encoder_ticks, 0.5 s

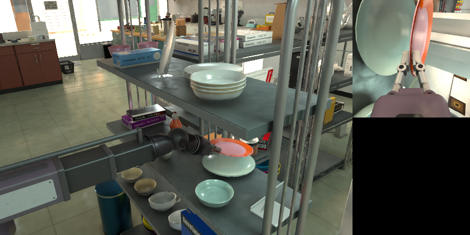R joints -44 110 103 0 -31 91, 669 598 81, 62 60 -51, 38 35 86, 3. Torso joints 553. Camera 732 -303 599, -21 90 -39, 98 21 -4
1548,110,103,2048,1698,3080,3,553

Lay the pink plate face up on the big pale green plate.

1548,110,103,2048,1697,3080,0,516
